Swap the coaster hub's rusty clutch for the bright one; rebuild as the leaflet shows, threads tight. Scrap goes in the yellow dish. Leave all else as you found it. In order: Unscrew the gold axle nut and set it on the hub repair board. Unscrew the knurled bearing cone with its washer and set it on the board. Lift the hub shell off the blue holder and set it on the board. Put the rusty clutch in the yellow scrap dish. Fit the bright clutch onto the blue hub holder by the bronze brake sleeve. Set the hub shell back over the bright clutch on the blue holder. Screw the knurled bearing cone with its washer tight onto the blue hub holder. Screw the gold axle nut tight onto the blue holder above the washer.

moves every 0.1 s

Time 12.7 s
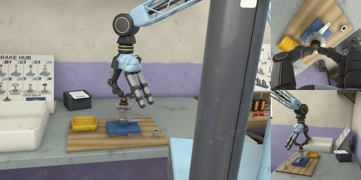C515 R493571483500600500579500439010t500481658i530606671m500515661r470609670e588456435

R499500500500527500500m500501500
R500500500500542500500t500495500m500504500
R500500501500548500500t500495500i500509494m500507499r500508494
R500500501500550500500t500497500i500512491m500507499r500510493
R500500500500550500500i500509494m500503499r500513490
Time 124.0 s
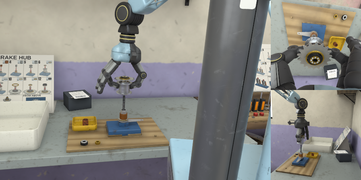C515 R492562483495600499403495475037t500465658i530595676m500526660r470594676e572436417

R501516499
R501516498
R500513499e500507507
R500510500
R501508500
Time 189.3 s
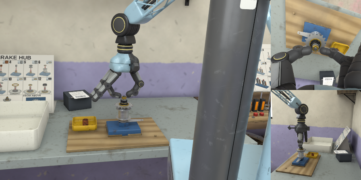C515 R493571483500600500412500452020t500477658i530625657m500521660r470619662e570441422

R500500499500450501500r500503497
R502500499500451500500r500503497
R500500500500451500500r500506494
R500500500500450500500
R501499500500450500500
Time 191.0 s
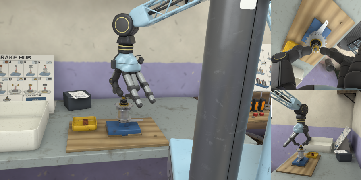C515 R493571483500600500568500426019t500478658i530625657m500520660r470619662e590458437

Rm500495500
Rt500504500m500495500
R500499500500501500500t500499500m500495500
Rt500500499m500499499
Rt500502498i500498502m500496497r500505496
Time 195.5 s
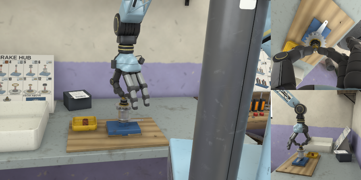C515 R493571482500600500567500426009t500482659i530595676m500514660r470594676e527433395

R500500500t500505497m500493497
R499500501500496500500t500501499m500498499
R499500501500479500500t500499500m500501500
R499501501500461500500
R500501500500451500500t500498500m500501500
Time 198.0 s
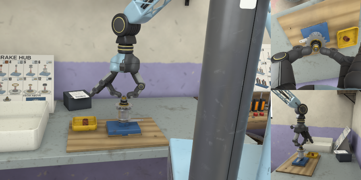C515 R493571482500600500400500504020t500477658i530625657m500521660r470619662e565437418

R500500501500450500500r500503497
R500500500500450501500r500503497
R500500499500450501500r500503497
R501500500500451500500r500503497
R500500500500451500500
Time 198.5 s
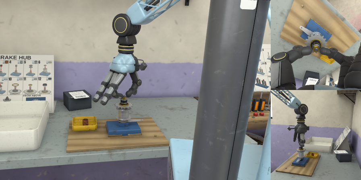C515 R493571483500600500434500425020t500477658i530625657m500521660r470616664e575443425

R499500500500450500500
R501501500500450500500e521517515
R500500500500450500500r500506495
R500500500500451500500
R500500500500452500500
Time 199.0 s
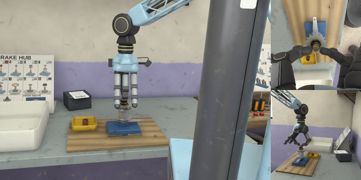C515 R493571483500600500508500400020t500477658i530625657m500521660r470617664e584451432

R500500499500453500500r500505496
R500500499500453500500r500505496
R500500500500464500500r500505496
R500500500500482500500r500504496e508510506
R500500500r500503497
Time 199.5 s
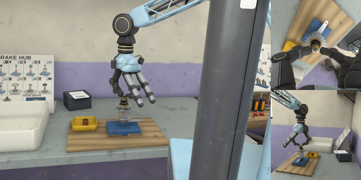C515 R493571482500600500568500427020t500477658i530625657m500521660r470623659e590458437

hold
hold
Rt500504499m500497500
R501500499500501500500t500505499m500495500
Rt500505500
R500500500500501500500m500495500
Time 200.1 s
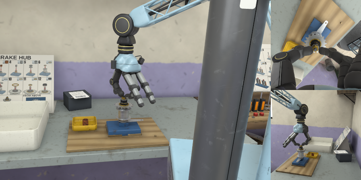C515 R493571482500600500567500426013t500481658i530625657m500517660r470624657e591458437

R500500500t500498500m500495500
R501500499500501500500m500495500
Rt500501499i500499501m500498499r500499501
R500500500500501500500t500504498i500494505m500495497r500495505
R500500500500513500500t500507497i500493506m500493495r500493506
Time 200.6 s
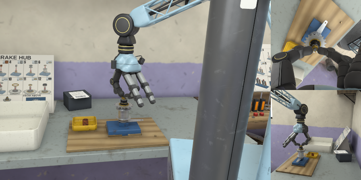C515 R494571482500600500566500425011t500480658i530623658m500514660r470624658e591458437

R500500500500531500500i500493506m500492495r500493506
R499500499500543500500t500507497i500492506m500490495r500492506
R498500499500547500500i500492506r500492506
R499500499500548500500i500492506r500492506
R499500500500549500500i500492505r500492505
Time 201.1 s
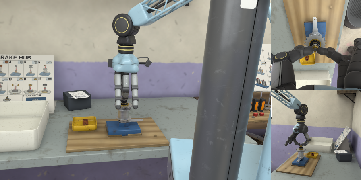C515 R493571482500600500502500400010t500481658i530612667m500514660r470612667e583450431

R499500500500549500500i500492505r500492505e483486489
R499500500500549500500
R499500500500550500500i500493504r500493504
R499500501500550500500
R499500501500550500500
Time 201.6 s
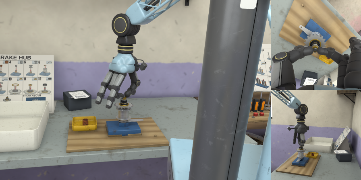C515 R493571482500600500430500429010t500481658i530603673m500514660r470603673e574443424

R499500501500550500500i500497502m500491495r500497501
R499500501500550500500
R500500501500549500500r500497501e483492491
R500500501500549500500i500500499r500496501
R500500502500550500500
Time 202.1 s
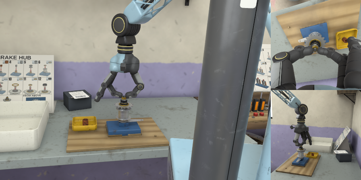C515 R493571483500600500402500518010t500481658i530599675m500514660r470597675e565438418

R500500501500550499500
R501500501500550499500i500497501
R501500501500550500500
R501500501500550500500
R502500501500549500500
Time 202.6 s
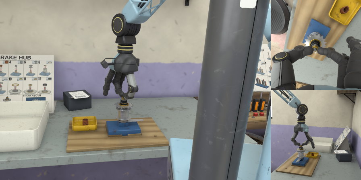C515 R493571483500600500452500588010t500481658i530596676m500514660r470595676e555434412

R502500500500549499500
R502500500500550499500
R502500500500550500500e485498491
R502500499500550500500
R502500499500550499500
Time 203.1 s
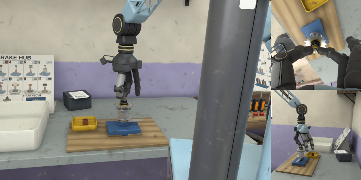C515 R493571483499600500538501592009t500481658i530596676m500514660r470595676e547433407

R502500499500550499500
R501500499500549499500
R501500499500549500500
R501500498500550499500
R501500498500550499500
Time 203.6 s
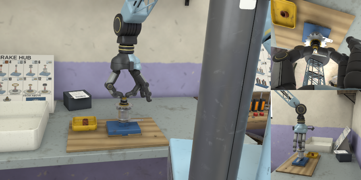C515 R494571483500600500596500529009t500481658i530596676m500514660r470595676e538432402

R501500498500550499500
R500500498500549500500e485500492
R500500498500549500500
R500500498500550499500
R499500499500544499500
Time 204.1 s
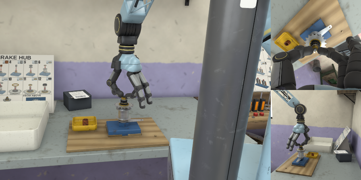C515 R494571483500600500583500444009t500481658i530596676m500514660r470595676e529432397

R499500499500526499500
R500500499
hold
hold
R499500500t500505497m500494497
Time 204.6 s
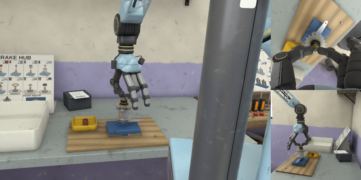C515 R494571482500600500567500426009t500481658i530596676m500514660r470595676e527433395

R499500500500496500500t500501499m500499499
R499500500500480500500t500499500m500501500
R499500500500462501500
R500500501500451501500t500498500m500501500
R501500501500449500500t500498500
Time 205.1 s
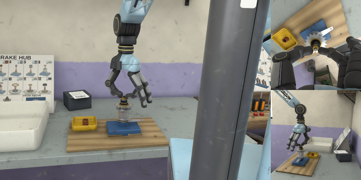C515 R493571482500600500596500471013t500480658i530596676m500516660r470595676e531432398

R500500501500450500500t500495500i500502499m500504499r500502499
R500500500500450500500t500496500m500505499
R501500500500450501500m500505500e521500511
R500500500500450501500t500499500i500513493m500502500r500512494
R500499500500450501500i500519489r500519489
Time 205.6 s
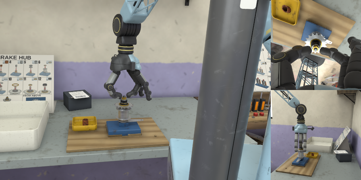C515 R493571483500600500582500557021t500476658i530603672m500521660r470601673e540432403

R500499500500450500500t500501500i500520488
R500500500500451500500i500515489r500517488
R500500500500451500500i500510492r500512491
R500500500500450500500r500509493
R501500500500450500500
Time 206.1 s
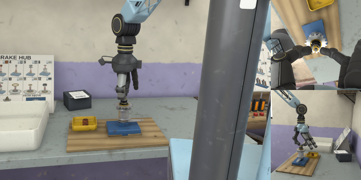C515 R493571483500600501508499600020t500477658i530621661m500521660r470623658e548433408

R501500500499450500500i500505496r500502498
R501500500499450500500i500504496e522505513
R500500500500450501500i500503497r500501499
R500500500500451501500
R500500499500451500500r500501500
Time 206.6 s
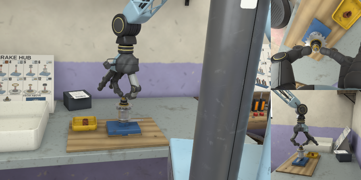C515 R493571483500600500434500575020t500477658i530625657m500521660r470624657e558435414

R500500500500450500500
R500500500500450500500
R501500500499450500500
R500500499499450500500
R500500500500451501500
